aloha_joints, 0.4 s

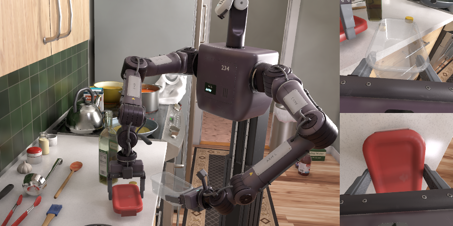R joints 89 4 -114 61 -63 10 -89, 567 2 46, 4 7 -100, -86 50 0, 97. L joints 68 58 -120 96 6 42 48, 409 94 40, 2 -95 -30, -100 -2 0, 78. Torso joints 850. Camera 1264 963 718, -65 -70 -30, -75 66 5
[1.181, 1.011, -2.099, 1.667, 0.104, 0.733, 0.836, 0.71, 1.559, 0.061, -1.986, 1.071, -1.103, 0.179, -1.551, 0.88, 0.850]

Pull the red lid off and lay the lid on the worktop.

[1.180, 1.011, -2.098, 1.666, 0.106, 0.735, 0.836, 0.62, 1.512, 0.042, -2.009, 1.028, -1.063, 0.161, -1.560, 0.79, 0.850]
